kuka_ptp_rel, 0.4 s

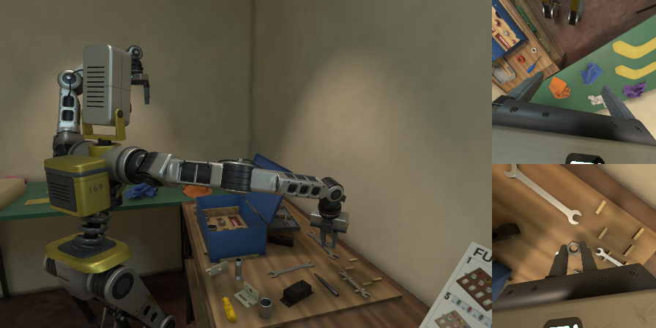R joints 46 96 -64 52 -65 68 -46, 291 -733 93, 26 -1 -97, -1 -100 1, 23. L joints 165 18 -137 64 -25 115 -150, 360 183 536, 0 0 -100, 0 100 0, 110. Torso joints 397. Base. Camera -601 -870 549, 87 44 -22, 45 -89 2

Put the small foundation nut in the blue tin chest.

R: PTP_REL {A1 8.99, A2 9.02, A3 2.99, A4 11.61, A5 -4.76, A6 11.30, A7 0.89}
R: GRIP(0.0)
L: PTP_REL {A1 0.04, A2 0.06, A3 -0.01, A4 0.14, A5 0.00, A6 -0.08, A7 0.03}
